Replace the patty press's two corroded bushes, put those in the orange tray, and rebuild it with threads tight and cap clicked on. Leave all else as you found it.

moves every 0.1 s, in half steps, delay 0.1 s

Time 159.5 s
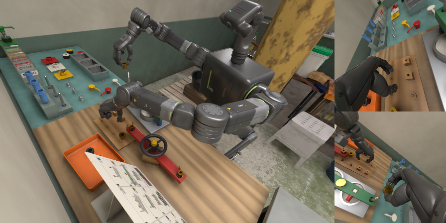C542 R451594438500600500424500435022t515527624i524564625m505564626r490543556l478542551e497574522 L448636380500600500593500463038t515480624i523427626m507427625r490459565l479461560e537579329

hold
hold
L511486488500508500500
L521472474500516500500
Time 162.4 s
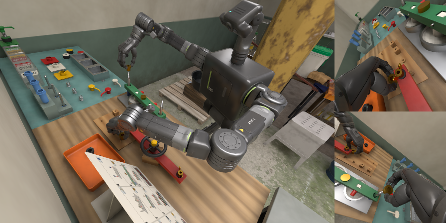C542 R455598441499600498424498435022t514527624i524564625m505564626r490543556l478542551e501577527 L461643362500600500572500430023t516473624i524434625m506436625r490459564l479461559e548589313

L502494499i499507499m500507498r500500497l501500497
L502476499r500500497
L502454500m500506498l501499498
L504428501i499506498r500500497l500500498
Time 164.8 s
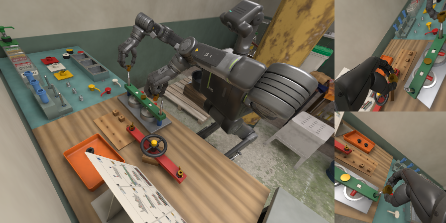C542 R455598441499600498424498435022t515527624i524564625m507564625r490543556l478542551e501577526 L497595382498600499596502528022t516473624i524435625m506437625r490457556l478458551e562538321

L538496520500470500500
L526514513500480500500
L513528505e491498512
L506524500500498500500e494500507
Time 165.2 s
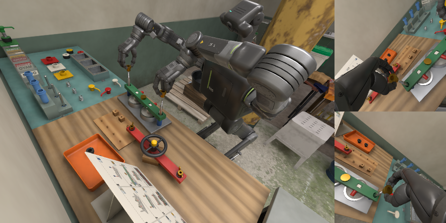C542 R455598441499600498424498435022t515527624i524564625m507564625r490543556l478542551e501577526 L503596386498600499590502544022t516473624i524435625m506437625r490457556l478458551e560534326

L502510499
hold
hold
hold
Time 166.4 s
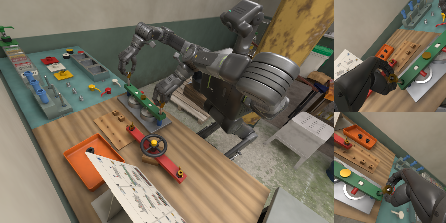C542 R455611441499600499424499435022t515527624i524564625m506564625r490543556l478542551e503581528 L503611385499600500590501544021t516472624i524435625m506438625r490457556l478458551e555540326

R504542499 L502544500e482514508
R504542501 L502544499
R504540499 L504540499
R502534499 L504534499
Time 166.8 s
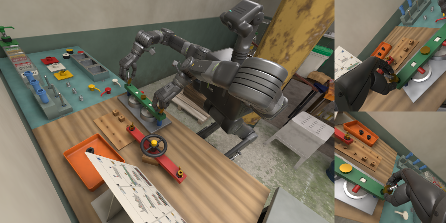C542 R455619441499600499424499435022t516527624i524564625m506564626r490543556l478542551e504583529 L503620385499600500590501544021t515472624i523435625m506438625r490457556l478458551e552543327

R502520499 L502520500
hold
hold
hold
hold
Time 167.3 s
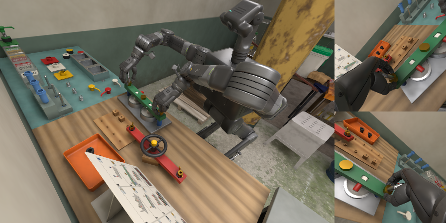C542 R455622441499600499424499435022t516527624i524564625m506564626r490543556l478542551e504583530 L503623386499600500590501544021t515472624i523435625m506438625r490457556l478458551e551545327

R504502501 L502502499
R504506501 L502506499
R502510500 L504510499
R502508499t500510497i500496499m500494497 L504508501t501490498i499506498m500503499
R504504499t500503499i500499500m500498499 L504506501t500497499i500502499m500501499
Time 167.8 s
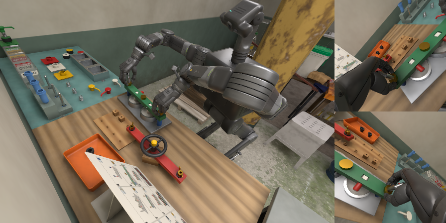C542 R455624441499600499424499435022t516527624i524564625m506564626r490543556l478542551e504584530 L503624385499600500590501544021t515472624i523435625m506438625r490457556l478458551e550546327

R504500499t500499500i500501500m500501500 Lt500501500i500499500m500499500
Rt500499500i500501500m500501500 L502498499t500501500i500499500m500499500
Rt500498500i500502500m500502500 Lt500502500i500498500m500498500
Rt500498500i500502500m500502500 Lt500502500i500497500m500498500
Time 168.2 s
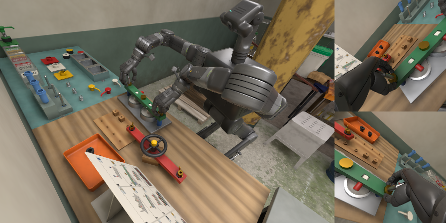C542 R455625441499600499424499435025t516526624i524565625m506566626r490543556l478542551e504584530 L503625386499600500590501544024t515474624i524434625m506436625r490457556l478458551e550546327

Rt500495500i500506500m500507500r500499501l500499501 Lt500505500i500494500m500492500r500501502l500501501
Ri500507500r500499502l501497503 Lt500505500i500494500m500491500r500503503
Rt499496500r500498506l500499504 Lm500494500r500502506l501502505
Rt499498500r500499504l500499503 Lr500501504l501501504
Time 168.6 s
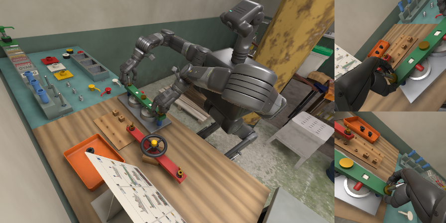C542 R455625441499600499424499435036t516521624i524572625m506573626r490542557l479540552e504584530 L503625386499600500590501544036t515479624i524427625m506428625r490460558l478459552e550546327

Rr500499506l500500505
Rr500499505 Lr500499504l501501503
Rl501500504 Lr500500504
Ll500501502
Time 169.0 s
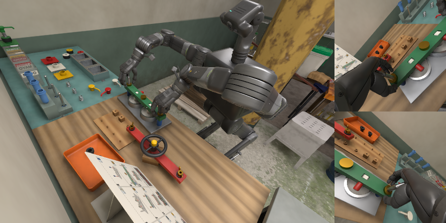C542 R455625441499600499424499435039t515520624i524573625m506573626r490540565l478539558e504584530 L503625386499600500590501544038t515480624i524427625m506427625r490460563l479461557e550546327

R502494500r500500501 L502494499r500500502l500500502
R502476499 L502478499
R502456499 L502458499
R502440499e497482497 L504442499e523472500
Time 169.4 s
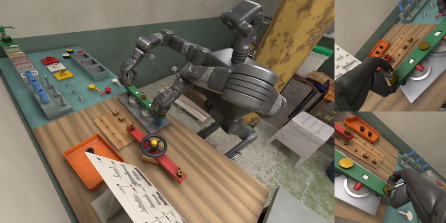C542 R455622441499600499424499435039t515520624i524573625m506573626r490540566l479539559e504583530 L503622385499600500590501544038t515480624i524427625m506427625r490460566l479461559e551544327

R502434499 L504436499e527466500
R502432499 L502434499
R504434493t500497500i500503500m500503499 L501434494
R508444475t500492500i500508500m500508499 L507444479500496500500
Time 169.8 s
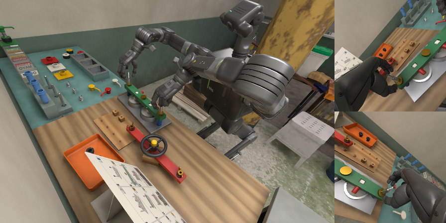C542 R455610441499600499424498435039t515520624i524573625m506574626r490540566l479539559e503579528 L503610385499600500590501544038t515480624i524427625m506427625r490460566l479461559e556539326

R514456452m500507500 L513456458500494500500t500503500i500497500m500497500
R523482423500498500500 L517482430500490500500t500508500i500492500m500492500
R528506404500496500500 L523508409500488500500m500492500e550514438
R530522390 L528526396500484500500e556522434
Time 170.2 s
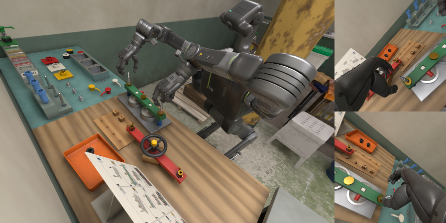C542 R458604430499600499425499434054t515512624i524581625m506581625r490540566l479539559e495575519 L505604376499600500587501549048t515485624i524421625m507422625r490460566l479461559e565539317

R530526386502496500500 L530532390500484500500e562528433
R532526386e447478408 L530532388500484500500e566534432
R532526386500496500500e452480403 L530532388500484498500e567540436
R532526386e458484397 L530532388500482498500e571544439
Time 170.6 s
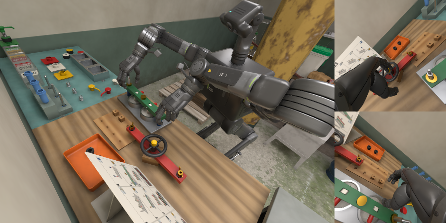C542 R464609408499600500426499432054t515512624i524581625m506581625r490540566l479539559e484571501 L510610355499600500582501558054t515488624i524419625m507418625r490460566l479461559e578545304

R532528386500496500500 L530532388498484500500e573544448
R533528385 L528532389498484500500e576546451
R532526386500496500500 L529534394500484500500e574548459
R532526388 L525544407500486500500e562548466
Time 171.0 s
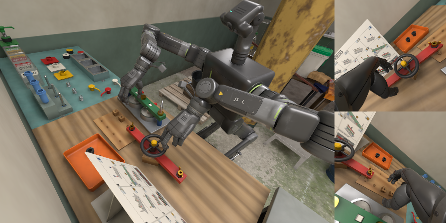C542 R470615386499600501428500431054t515512624i524581625m506581625r490540566l479539559e478570479 L516617333500600500575500566054t515488624i524419625m507418625r490460566l479461559e593554294

R529528392498496500500 L520552427500488500500
R526540403 L513554456
R521552423500498500500 L505546481
R513552456 L500526498498500500500
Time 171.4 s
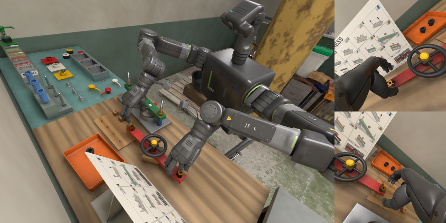C542 R476622365500600501430500429054t515512624i524581625m506581625r490540566l479539559e477573459 L519627319500600501570500571054t515488624i524419625m507418625r490460566l479461559e599562290

R506546483
R502526499
hold
hold
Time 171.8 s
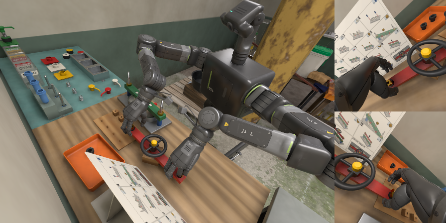C542 R477630361500600501430500429054t515512624i524581625m506581625r490540566l479539559e477576456 L519630319500600500570500571054t515488624i524419625m507418625r490460566l479461559e598562290

hold
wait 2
R499498504
R499498506 L499498504
R499498506
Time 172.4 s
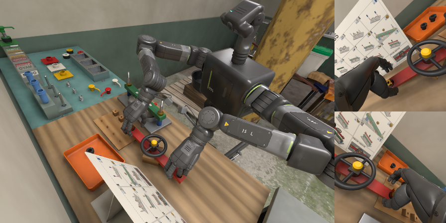C542 R477630361500600501430500429054t515512624i524581625m506581625r490540566l479539559e477576456 L519630319500600500570500571054t515488624i524419625m507418625r490460566l479461559e598562290

R499498506 L499498504
L501498504
hold
hold
